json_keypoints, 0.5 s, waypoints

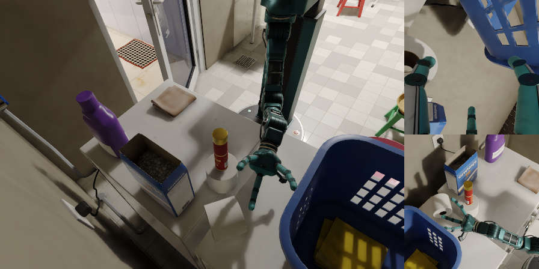R 780 332 161, 86 35 36, -40 4 92, 148, tips 0 -84 153, 73 42 152, -73 42 152. Camera 1070 430 782, -43 -44 -79, -63 77 -9
{"arm": {"points": [676.5, 289.2, 117.8, 813.6, 328.1, 83.9, 746.9, 335.1, 237.7], "thumb": [0.0, -83.7, 152.6], "index": [73.2, 42.3, 152.1], "middle": [-73.2, 42.3, 152.3]}}

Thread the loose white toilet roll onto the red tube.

{"arm": {"points": [676.6, 289.3, 93.5, 813.6, 328.2, 59.4, 747.1, 335.3, 213.4], "thumb": [0.0, -83.6, 152.9], "index": [72.8, 42.3, 152.3], "middle": [-72.8, 42.2, 152.5]}}
